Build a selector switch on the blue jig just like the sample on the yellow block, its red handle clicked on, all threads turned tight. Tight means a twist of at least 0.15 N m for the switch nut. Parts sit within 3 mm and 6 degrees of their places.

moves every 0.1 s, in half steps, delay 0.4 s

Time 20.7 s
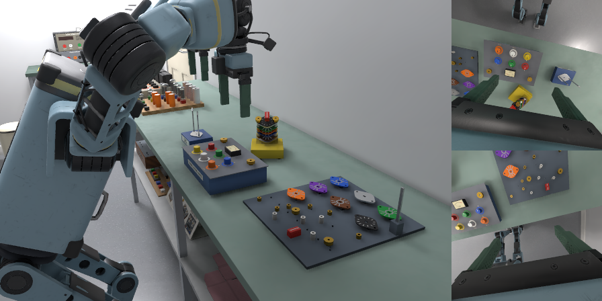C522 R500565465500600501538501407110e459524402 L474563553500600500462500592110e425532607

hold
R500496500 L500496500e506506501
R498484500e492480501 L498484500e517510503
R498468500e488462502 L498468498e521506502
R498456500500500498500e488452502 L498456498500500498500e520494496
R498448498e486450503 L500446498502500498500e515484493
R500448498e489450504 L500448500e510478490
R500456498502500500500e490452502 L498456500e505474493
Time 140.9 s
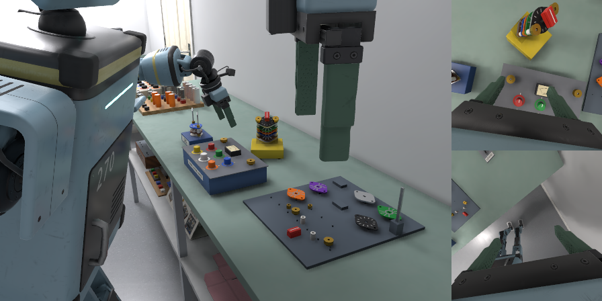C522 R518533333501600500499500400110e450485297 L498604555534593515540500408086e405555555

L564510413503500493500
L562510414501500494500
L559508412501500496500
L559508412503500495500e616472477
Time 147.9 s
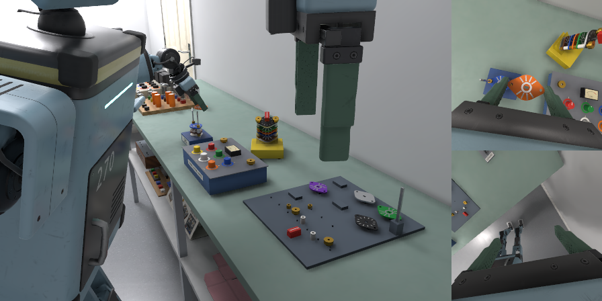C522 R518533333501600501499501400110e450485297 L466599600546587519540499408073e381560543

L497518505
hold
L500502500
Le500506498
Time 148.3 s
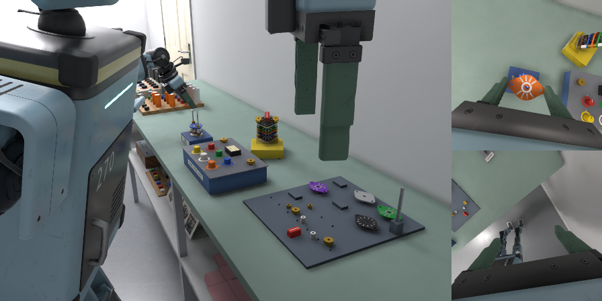C522 R518533333501600501499501400110e450485297 L458602610546587519540500408073e381560543

hold
hold
hold
L504500501
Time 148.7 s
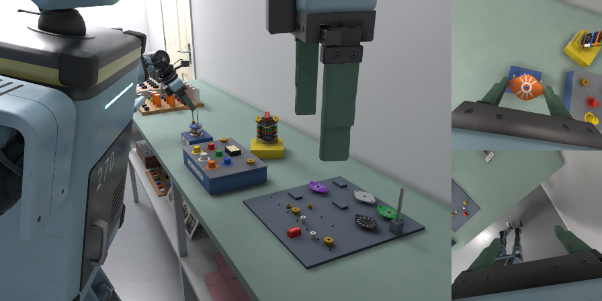C522 R518533333501600501499501400110e450485297 L458603610546587520540500408073e381561543

L509502503
L511504504
L509504504
L509502503
L509502503
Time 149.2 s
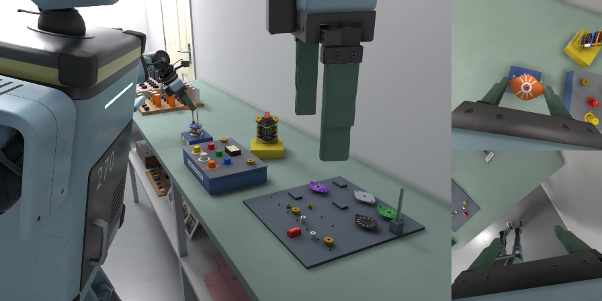C522 R518533333501600500499500400110e450484297 L459603610546587520540500408073e382561543

L509504504
L509504504
L507506503
L504508501
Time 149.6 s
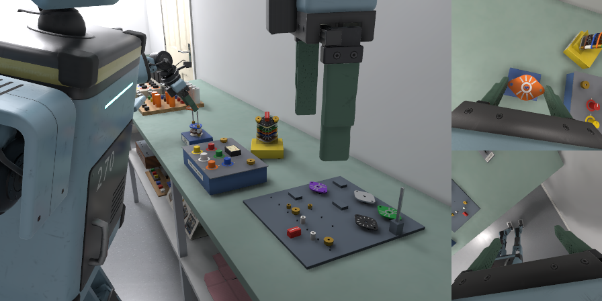C522 R518533333501600500499500400110e450484297 L461604611546587520540500408073e383561544

L502508500
L500508500
hold
hold
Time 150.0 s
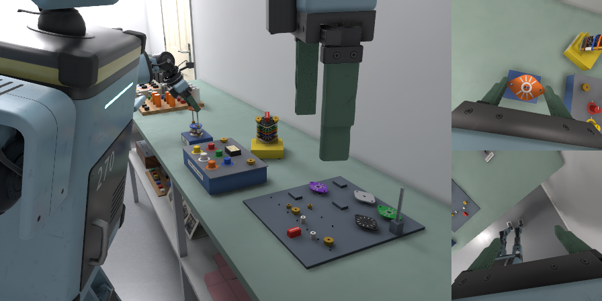C522 R518533333501600500499500400110e450484297 L462605612546587520540500408073e385561545

hold
hold
hold
hold
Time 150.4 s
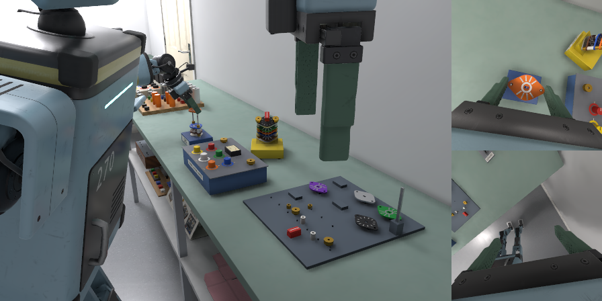C522 R518533333501600500499500400110e450484297 L463607612546587520540500408073e385561545

L498502498
hold
L500500500
hold
L500502500
L500514500e502512498
L500530500
L500542500
L500550500
L500540500
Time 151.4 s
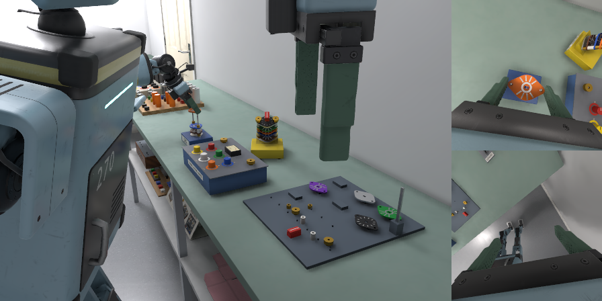C522 R518533333501600500499500400110e450485297 L462607611546587520540500408073e385562545

L500526500500500500510
L500512500
hold
hold
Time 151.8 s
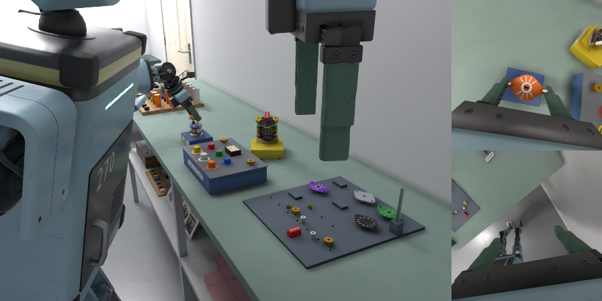C522 R518533333501600500499500400110e450485297 L462617611546587520540500408073e385565545

hold
L500500500
hold
hold
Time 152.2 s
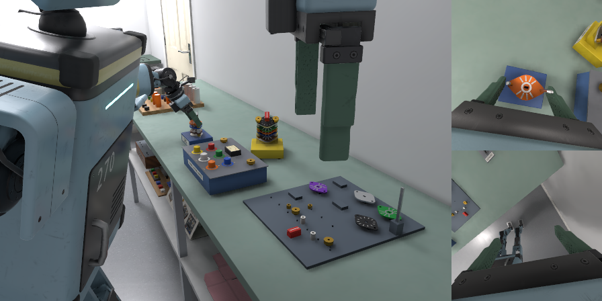C522 R518533333501600500499500400110e450485297 L462619611546587520540500408083e385565545

L491486496e491502494
L482470493e481500487
L475450488e477490488
L477432486500500500460e475480488
L496422478500496500460e481474493
L520430466500492500460e489478498
L543462447500488500460
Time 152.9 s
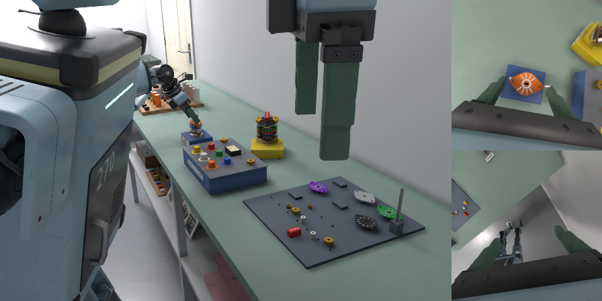C522 R518533333501600500499500400110e450485297 L459613610546587520540500408083e382564543

L559494432498484500500
L566506425498482500500e507494507
L565508423500482500500e516502511
L565508421500480500500
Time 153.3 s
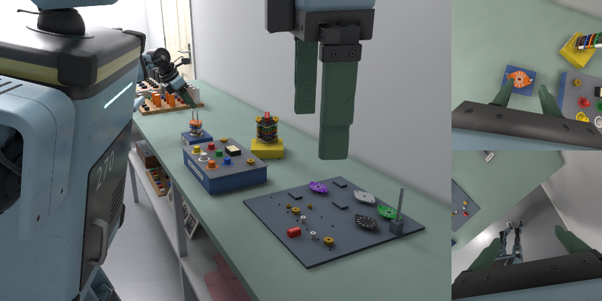C522 R518533333501600500499500400110e450485297 L462599602544587523545500411036e379559542

L565508421500480500500
L563508423498482500500e544494529
L563508423498482498500e554498531
L563508423500480498500e563492533
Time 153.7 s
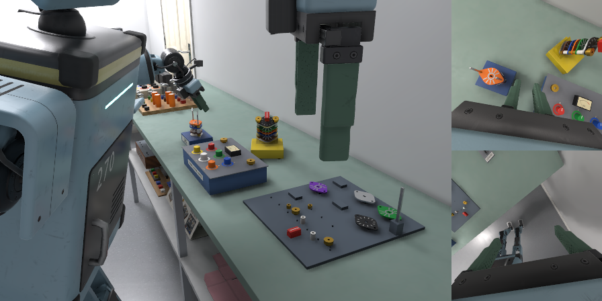C522 R518533333501600500499500400110e450485297 L477600585541587529557501418025e382558544

L563508421500480500500e580488536
L563508419498480500500e594482536
L561508420498480500500e601478532
L559510420500482500500
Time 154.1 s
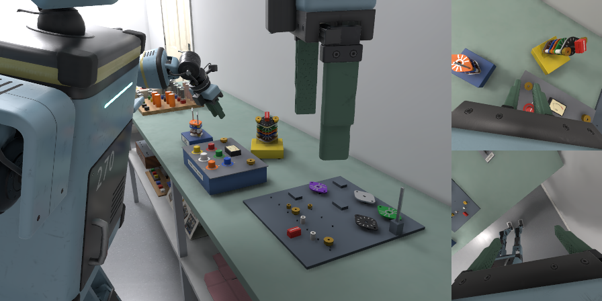C522 R518533333501600500499500400110e450485297 L491602568537586535568500427025e394556551

L559506420500482500500
L558506416500480500500
L556508417500480500500
L556508417498482500500
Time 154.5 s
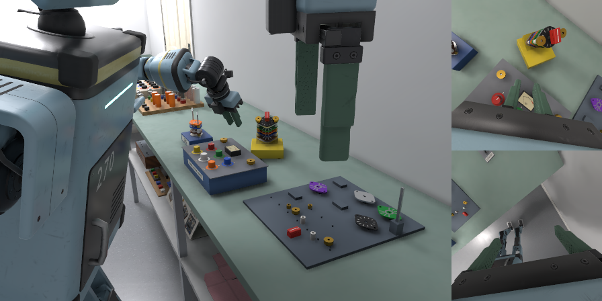C522 R518533333501600500499500400110e450485297 L504604550531586539578500438025e416552558

L554508417498482500500e629470470
L554508415500480500500e629472458
L554506415500480500500e623478447
L553508413498482500500e613486439
